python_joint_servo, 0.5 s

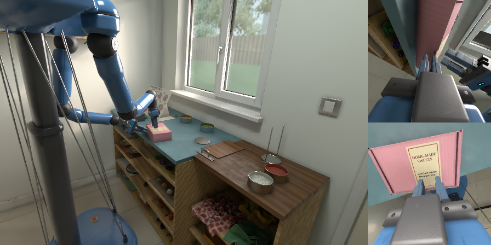R joints -30 21 81 -6 -96 50, 527 19 916, 13 -4 -99, -35 -94 0, 30. L joints -7 -17 92 73 -29 13, 473 61 878, 74 -57 -36, 35 -14 93, 10. Torso joints 772. Base. Camera -300 -1030 1416, 69 64 -33, 69 -72 5
right.servo_j([-0.531, 0.367, 1.405, -0.107, -1.678, 0.874])
right.gripper.move(0.030)
left.servo_j([-0.124, -0.292, 1.600, 1.281, -0.513, 0.223])
left.gripper.move(0.010)
torso.move(0.772)
base.move(0.000, 0.000, 0.000)

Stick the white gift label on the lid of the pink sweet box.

right.servo_j([-0.408, 0.213, 1.819, -0.105, -1.887, 0.729])
right.gripper.move(0.057)
left.servo_j([0.204, -0.276, 1.775, 1.148, -0.879, 0.326])
left.gripper.move(0.053)
